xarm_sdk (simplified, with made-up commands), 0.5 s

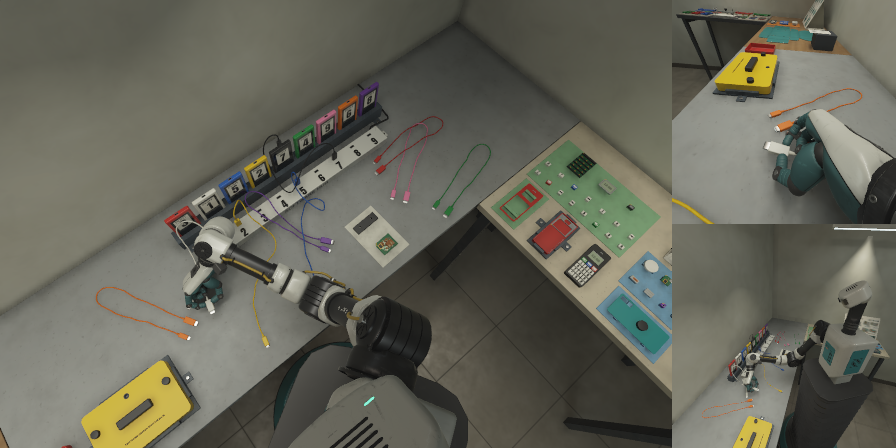R 466 -148 27, -38 37 -85, 70 72 0, 5, tips 18 32 107, 18 60 109, 7 45 63, -10 41 57, -21 41 52. Base. Camera 73 -73 1143, 13 -35 -93, -93 -37 1
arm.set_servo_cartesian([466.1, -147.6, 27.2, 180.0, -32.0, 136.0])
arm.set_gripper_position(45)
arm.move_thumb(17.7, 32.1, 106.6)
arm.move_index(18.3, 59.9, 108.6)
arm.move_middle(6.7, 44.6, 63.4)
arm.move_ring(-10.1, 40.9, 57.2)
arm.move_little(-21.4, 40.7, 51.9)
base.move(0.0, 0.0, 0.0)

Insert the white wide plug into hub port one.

arm.set_servo_cartesian([471.4, -152.5, 36.1, 180.0, -32.2, 136.0])
arm.set_gripper_position(0)
arm.move_thumb(17.5, 36.0, 104.6)
arm.move_index(19.2, 54.7, 106.2)
arm.move_middle(6.7, 44.8, 63.3)
arm.move_ring(-10.0, 42.7, 56.4)
arm.move_little(-20.9, 40.4, 52.1)
base.move(-0.1, 0.0, 0.0)
